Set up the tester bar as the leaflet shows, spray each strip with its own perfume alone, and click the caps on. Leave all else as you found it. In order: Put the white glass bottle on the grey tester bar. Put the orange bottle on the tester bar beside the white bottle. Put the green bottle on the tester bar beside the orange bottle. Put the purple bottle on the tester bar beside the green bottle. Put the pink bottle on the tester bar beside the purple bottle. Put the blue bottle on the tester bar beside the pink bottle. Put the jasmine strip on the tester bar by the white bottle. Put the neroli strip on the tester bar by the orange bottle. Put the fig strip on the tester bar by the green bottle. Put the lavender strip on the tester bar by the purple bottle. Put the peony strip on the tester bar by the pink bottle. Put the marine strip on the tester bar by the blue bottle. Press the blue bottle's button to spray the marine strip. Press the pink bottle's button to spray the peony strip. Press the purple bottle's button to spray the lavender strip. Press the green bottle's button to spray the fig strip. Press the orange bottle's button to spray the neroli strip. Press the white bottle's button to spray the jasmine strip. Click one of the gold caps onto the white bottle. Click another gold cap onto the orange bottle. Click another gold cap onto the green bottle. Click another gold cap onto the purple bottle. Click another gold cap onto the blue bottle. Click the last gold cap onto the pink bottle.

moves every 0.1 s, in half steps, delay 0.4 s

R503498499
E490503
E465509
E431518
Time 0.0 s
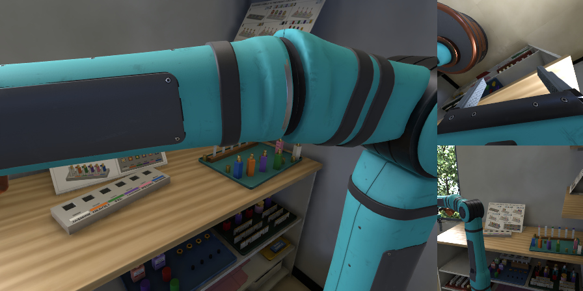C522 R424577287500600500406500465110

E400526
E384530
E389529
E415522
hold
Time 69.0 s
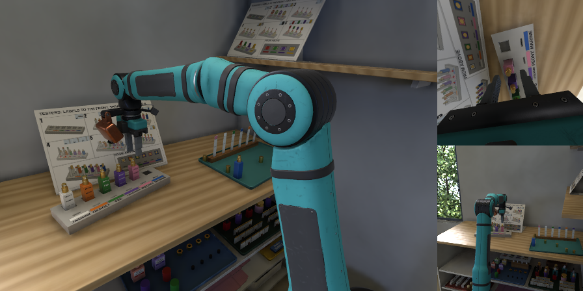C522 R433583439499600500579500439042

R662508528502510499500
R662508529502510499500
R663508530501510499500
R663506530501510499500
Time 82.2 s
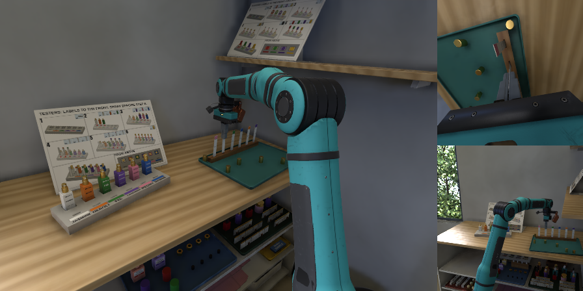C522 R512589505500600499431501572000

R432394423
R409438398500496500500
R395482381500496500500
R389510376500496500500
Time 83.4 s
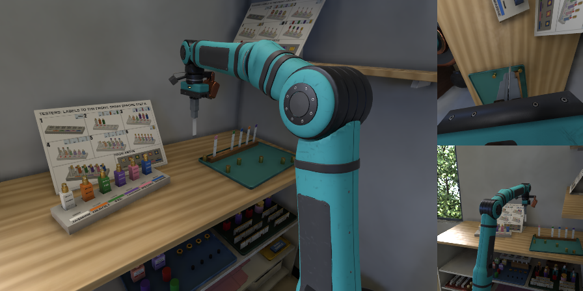C522 R475562465501600500427501568000

R389532374499496501500
R388532375499494501500
R389532374
R389530376
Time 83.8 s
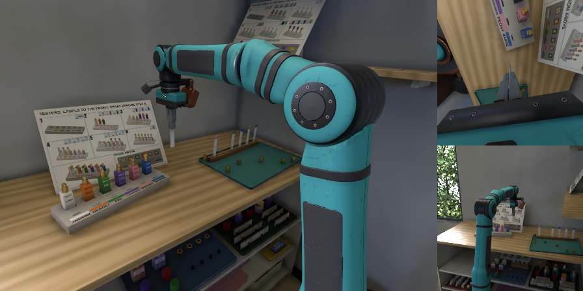C522 R459567447501600500426501567000

R391530375498496501500
R389530376498494501500
R389532374
R390532376500496503500
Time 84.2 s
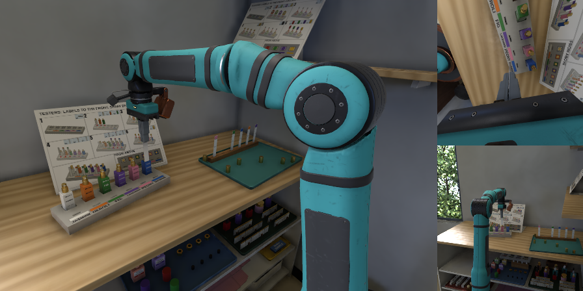C522 R440572426501600500424501565000

R393532378498496501500
R399530387498496501500
R419524408498496501500
R442518436
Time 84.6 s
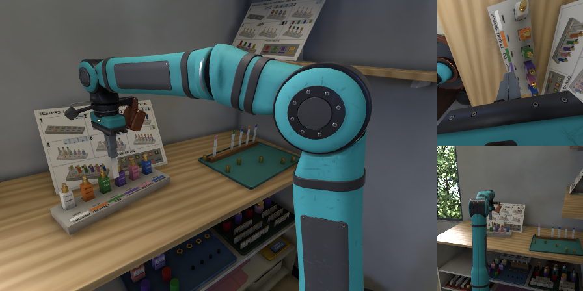C522 R422578406501600500422501563000

R470510465
hold
R498498494
hold
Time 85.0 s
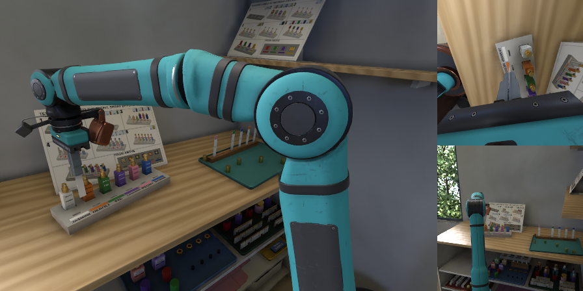C522 R405583387501600500421501561000

hold
hold
hold
R506496501
hold
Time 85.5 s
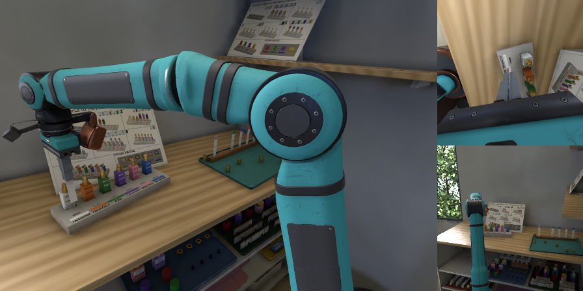C522 R403584385500600500421501561000

hold
hold
R502498499
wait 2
R503508498
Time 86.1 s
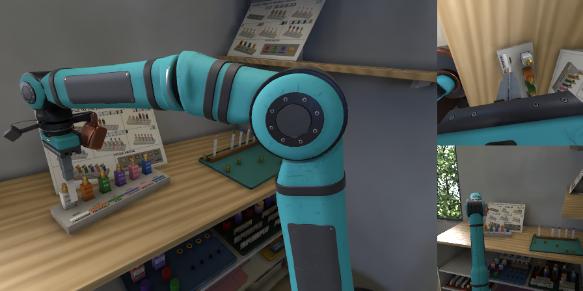C522 R404584386500600500421501561000

R503522498501500502500
R502540499
R502550499
R502550499
R502542499
R503536498
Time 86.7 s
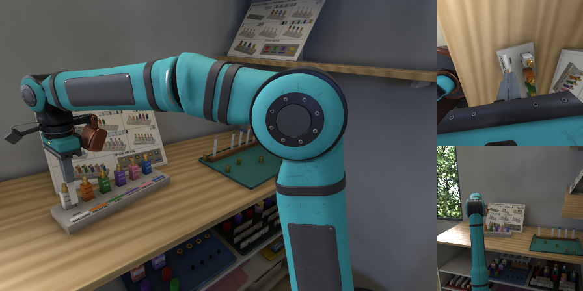C522 R404586386500600500421500561000

R503532500
R503530500
R503524500
R502514499
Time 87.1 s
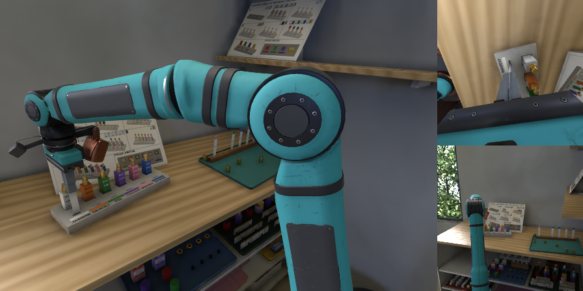C522 R403595386500600500421500561000

hold
hold
R503500498500500500513
hold
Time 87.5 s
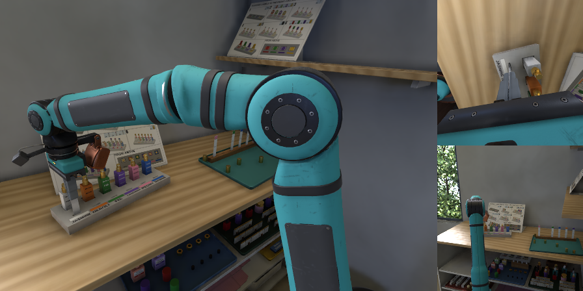C522 R403600386500600500421500561000

hold
R502496499
R502492499
R502472499
R502448499
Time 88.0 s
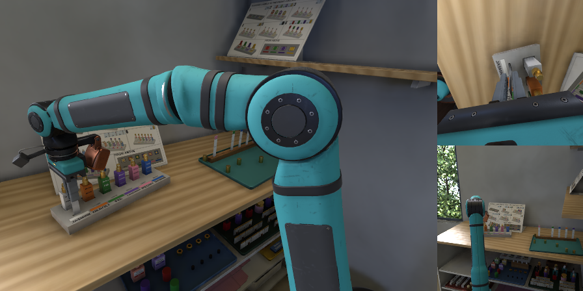C522 R404600386500600500421500561013

R503416500
R507398502500500500515
R522406519
R539430538
